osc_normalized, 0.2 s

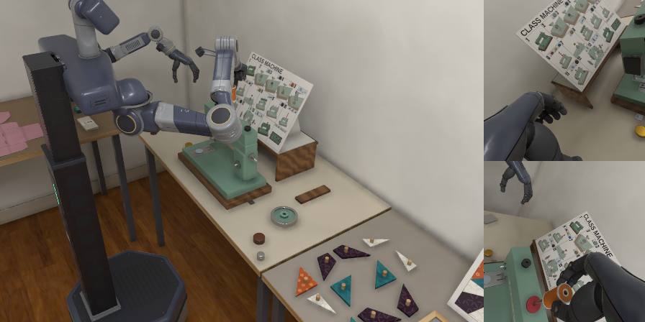R 493 -121 1176, 3 2 -100, 71 71 3, 22, tips 16 28 124, 24 64 125, 6 65 125, -10 43 56, -22 42 51. L 504 300 1051, -3 -11 -99, -86 50 -3, 69, tips 15 -5 124, 21 -89 126, 4 -89 126, -13 -89 122, -27 -89 109. Base. Camera -303 -1429 1879, 45 70 -56, 84 -54 1

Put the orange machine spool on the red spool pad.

[0.002, 0.021, 0.004, 0.000, 0.000, 0.000, 0.86, 0.000, 0.000, 0.000, 0.000, 0.000, 0.000, 0.000, 0.000, 0.000, 0.000, 0.000, 0.000, 0.000, 0.000, 0.000, 0.000, 0.000, 0.000, 0.000, 0.000, 0.000, -0.43, 0.000, 0.000, 0.000, 0.000, 0.000, 0.000, 0.000, 0.000, 0.000, 0.000, 0.000, 0.000, 0.000, 0.000, 0.000, 0.000, 0.000, 0.000]
